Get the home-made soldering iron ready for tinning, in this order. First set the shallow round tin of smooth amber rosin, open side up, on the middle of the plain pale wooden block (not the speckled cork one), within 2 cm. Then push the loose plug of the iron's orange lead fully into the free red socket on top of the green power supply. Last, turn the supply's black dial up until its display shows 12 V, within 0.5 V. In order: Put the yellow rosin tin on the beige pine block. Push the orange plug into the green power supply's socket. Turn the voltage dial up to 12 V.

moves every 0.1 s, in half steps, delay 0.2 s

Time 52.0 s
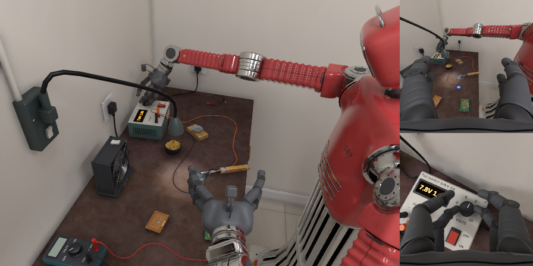C537 R451668527445582482468500595042t519471646i518529647m482521649r482479649e557613503 L522613358506510599600499494126t518574647i518426647m482426647r482574647e571670300

R500500500500524500500
R500500500500538498500
R500500502500548498500
R500500502500556500500
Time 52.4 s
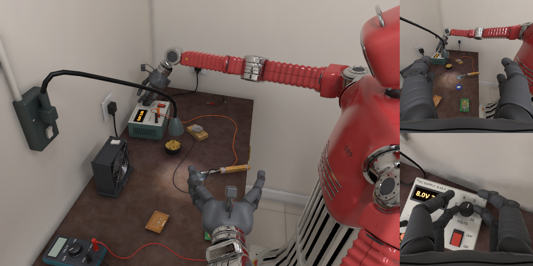C537 R451668527443582493487500599042t519471646i518529647m482521649r482479649e564619512 L522613359506510599600499494126t518574647i518426647m482426647r482574647e571670300

R500500502500560500500
R502500502500564500500
R502500502502566502500
R502500502502568502500
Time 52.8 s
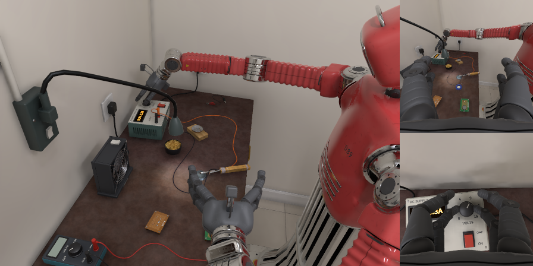C537 R451668529446583518531500595042t519471646i518529647m482521649r482479649e564619513 L522613359506510599600499494126t518574647i518426647m482426647r482574647e571670300

R502500502501566504500
R502500502503560505500
R502500500504552503500
R502500500504538503500
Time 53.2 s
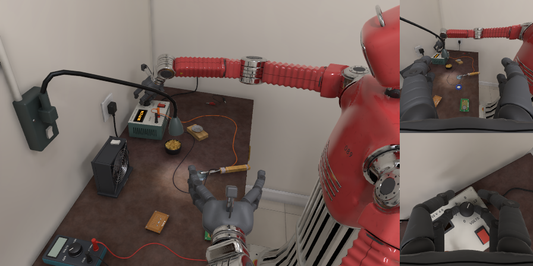C537 R452668530461581544574500567042t519471646i518529647m482521650r482480649e558617503 L522613359506510599600499494126t518574647i518426647m482426647r482574647e571670300

R502500500504526503500
R502500500502514500500
hold
hold
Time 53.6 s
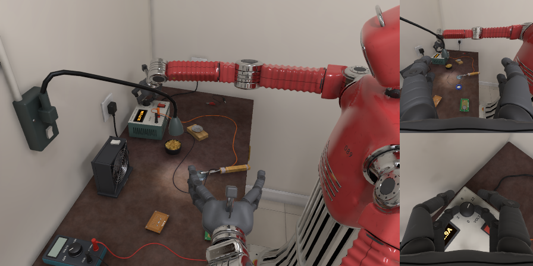C537 R452668530468580551584500554042t519471646i518529647m482522650r482480649e552615490 L522613359506510599600499494126t518574647i518426647m482426647r482574647e571670300

hold
R502500500505508503500
R502500498511514506500
R504500499512514509500
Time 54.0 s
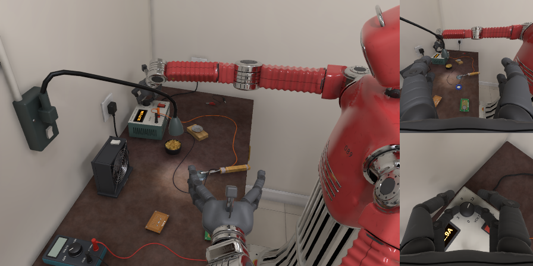C537 R452668530468579553585499552042t519471646i518529647m482522650r482480649e552615489 L522613359506510599600499494126t518574647i518426647m482426647r482574647e571670300

R502500498511514508500
R502500500509510506500
R502498500505506503500
R502500500502504500500
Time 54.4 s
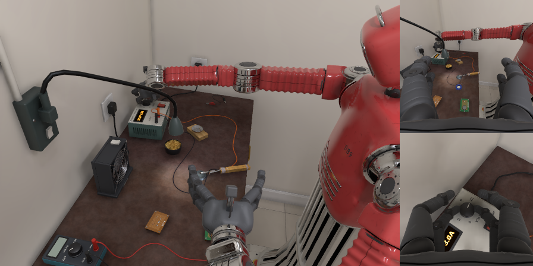C537 R452667530470572562590500544042t519471646i518529647m482522650r482480649e552616487 L522613358506510599600499494126t518574647i518426647m482426647r482574647e571670300

hold
hold
hold
Rm500488497r500511497
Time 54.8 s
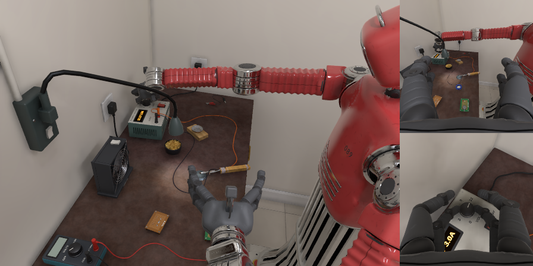C537 R452668530471572563590500543042t519471646i518529647m482522650r482480649e551616485 L522613359506510599600499494126t518574647i518426647m482426647r482574647e571670300

Rm500496499r500504499
Rm500501500r500499500
Rt500499500i500501500
R502498502t500498500i500502500r500499500
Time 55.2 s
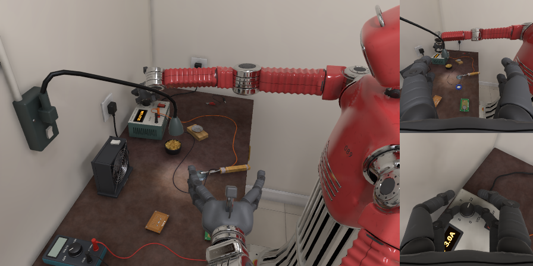C537 R452668529471572563590500543042t519471646i518529647m482523650r482479649e551616485 L522613359506510599600499494126t518574647i518426647m482426647r482574647e571670300

Rt500498500m500501500
Rt500496500i500504500m500503499r500497499
Rt500493500i500507500m500506498r500494498
Rt500492500i500508500m500508497r500491498
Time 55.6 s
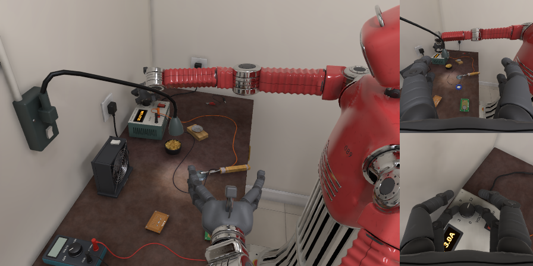C537 R452668530471572563591500542048t519468646i518532647m482525649r482477649e551616485 L522613359506510599600499494126t518574647i518426647m482426647r482574647e571670300

Rt500495500i500505500m500508498r500490498
Rt500499500i500501500m500507499r500492499
Rt500502500i500499500m500504499
R502494498i500498500m500501499r500498500
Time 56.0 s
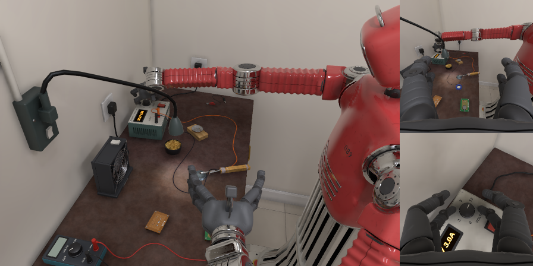C537 R452668530471572563591500542060t519462646i518538647m482533647r482468647e551616485 L522613359506510599600499494126t518574647i518426647m482426647r482574647e571670300

R505484497t500503500i500497500
R507474495498498500500t500503500i500497500
R517468485495494495500
R528464475493492492500
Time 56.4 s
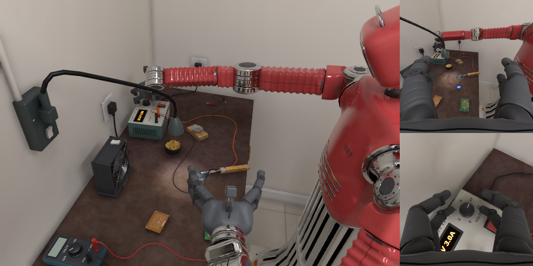C537 R453664529470573562590500544053t519465646i518535647m482534646r482466647e552615489 L522613359506510599600499494126t518574647i518426647m482426647r482574647e571670300

R537464471491490492500
R546468467490486490500
R550472465490482490500
R559468463489478492500
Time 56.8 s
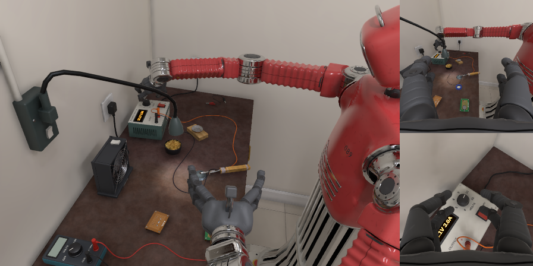C537 R460659523470578556586497550052t519466646i518534647m482534646r482466647e558613505 L522613359506510599600499494126t518574647i518426647m482426647r482574647e571670300

R569460463489474494500
R568458469491474496500
R558462477492476498500
R544470483494482499500e540486543
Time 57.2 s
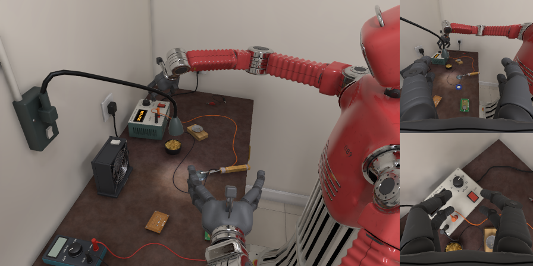C537 R475650514463582543574498567052t519466646i518534647m482534646r482466647e569612521 L522613359506510599600499494126t518574647i518426647m482426647r482574647e571670300

R531476488496488499500
R518484493496494499500
R507492497498496500500
hold
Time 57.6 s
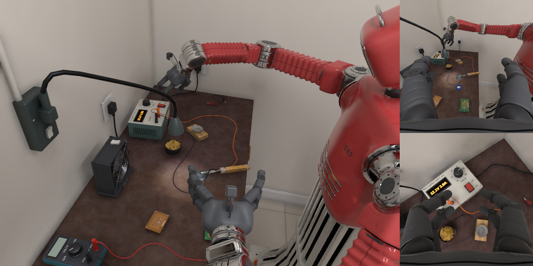C537 R480646512460583538568500573052t519466646i518534647m482534646r482466647e576609527 L522613359506510599600499494126t518574647i518426647m482426647r482574647e571670300

hold
hold
hold
hold
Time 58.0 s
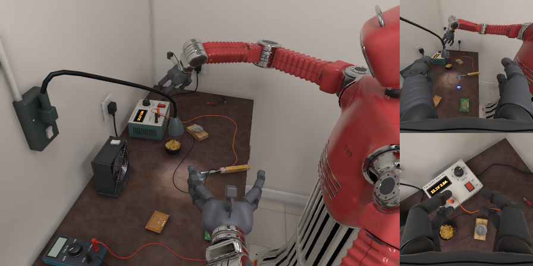C537 R480646512460584537568500573052t519466646i518534647m482534646r482466647e576609528 L522613359506510599600499494126t518574647i518426647m482426647r482574647e571670300

hold
hold
hold
hold
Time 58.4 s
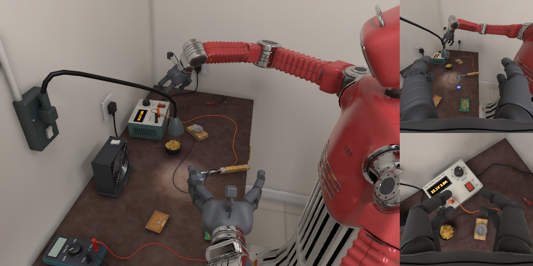C537 R480646512460584537568500573052t519466646i518534647m482534646r482466647e576609528 L522613359506510599600499494126t518574647i518426647m482426647r482574647e571670300

hold
hold
hold
hold
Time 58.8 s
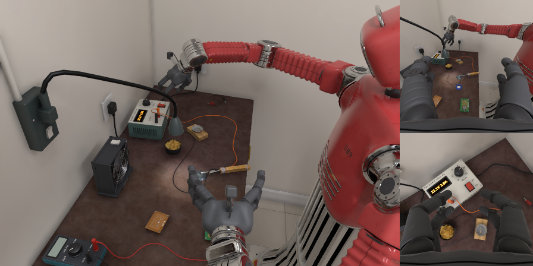C537 R480646512460584537568500573052t519466646i518534647m482534646r482466647e576609528 L522613359506510599600499494126t518574647i518426647m482426647r482574647e571670300

hold
hold
hold
hold
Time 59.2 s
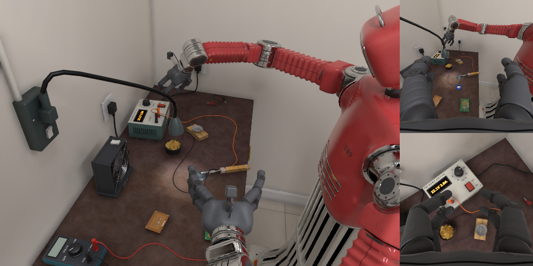C537 R480646512460584537568500573052t519466646i518534647m482534646r482466647e576609528 L522613359506510599600499494126t518574647i518426647m482426647r482574647e571670300

done
